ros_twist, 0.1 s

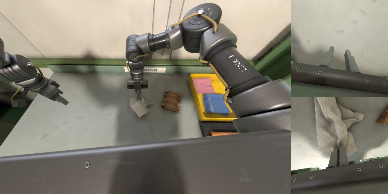R 425 8 105, -45 2 -89, -4 -100 0, 3. L 394 387 182, 0 0 -100, 47 88 0, 31. Base. Head -5 58. Camera 119 -6 603, 53 -5 -85, -9 -100 0

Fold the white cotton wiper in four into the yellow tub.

right_twist: {linear: {x: -0.104, y: 0.009, z: -0.012}, angular: {x: 0.02, y: 0.13, z: 0.08}}
right_gripper: {position: 0.000}
left_twist: {linear: {x: 0.000, y: 0.000, z: 0.000}, angular: {x: 0.00, y: 0.00, z: 0.00}}
left_gripper: {position: 0.031}
cmd_vel: {linear: {x: 0.000, y: 0.000}, angular: {z: 0.00}}
head: {pan: 0.00, tilt: 0.00}
